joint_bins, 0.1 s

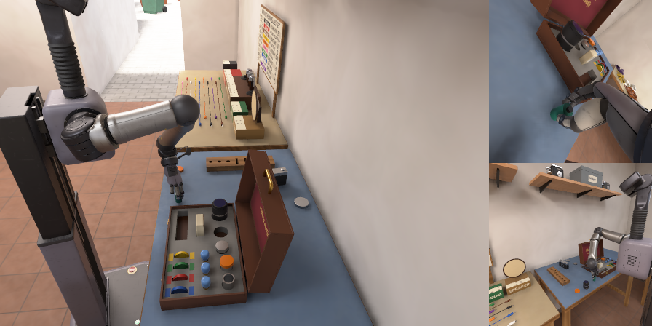R joints 107 7 44 121 93 80 13, 317 -75 37, 0 0 -100, 1 -100 0, 19, tips 13 24 104, 20 55 106, 6 56 105, -8 34 51. Torso joints 832. Base. Camera 194 -1010 803, 32 77 -56, 93 -36 4

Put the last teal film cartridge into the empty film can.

130 129 129 130 130 129 127 14 128 129 128 128 128 128 128 128 128 128 128 128 128 128 128 128
